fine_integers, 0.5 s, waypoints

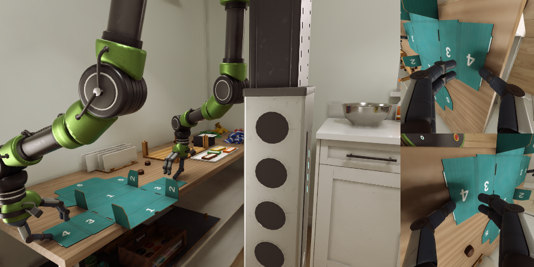R 394 -259 34, 8 64 -77, 9 76 64, 41, tips 0 -30 146, 12 28 147, -12 28 147. L 454 235 34, -7 -63 -77, 9 77 -64, 41, tips 0 31 145, 12 -28 147, -12 -28 147. Base. Camera -219 609 407, 46 -87 -18, -88 -47 -3
39417,-25857,3378,1725,29087,10532,4062,0,-2991,14562,1152,2781,14684,-1152,2781,14652,45391,23493,3425,-1732,-29179,10486,4129,0,3053,14543,1151,-2786,14660,-1152,-2787,14660,0,0,0

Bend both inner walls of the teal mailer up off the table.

39552,-24237,7011,1741,29054,10645,3272,0,-3035,14595,1152,2849,14664,-1152,2733,14625,45187,21921,7007,-1719,-29134,10561,3184,0,2932,14588,1151,-2796,14722,-1151,-2796,14722,1,-1,0
